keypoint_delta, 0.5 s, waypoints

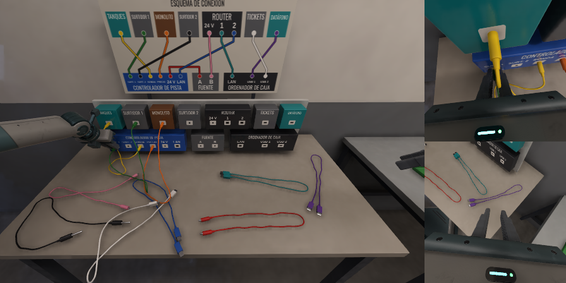R 548 341 372, -33 82 47, 82 0 58, 30. L -472 519 673, -1 82 58, 100 0 1, 14. Base. Head 0 36. Camera 588, 0 59 81, 100 0 0

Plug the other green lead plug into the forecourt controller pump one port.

R500500501500501500500501500 L500500516486497504513497504 B500500500
